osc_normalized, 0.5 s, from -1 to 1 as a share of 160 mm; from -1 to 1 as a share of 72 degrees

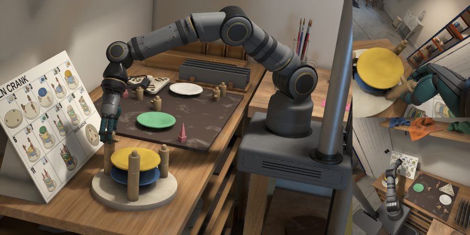R 490 344 987, 1 1 -100, -8 100 1, 31, tips 12 18 104, 18 61 105, 4 61 105. Base. Camera -5 1542 1589, 24 -89 -39, -96 -28 6

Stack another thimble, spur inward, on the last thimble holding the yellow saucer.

[-0.017, -0.315, 0.277, -0.001, -0.001, -0.065, 0.04, 0.000, -0.018, 0.000, -0.006, 0.013, 0.000, 0.000, 0.016, 0.000, 0.000, 0.000, 0.000]
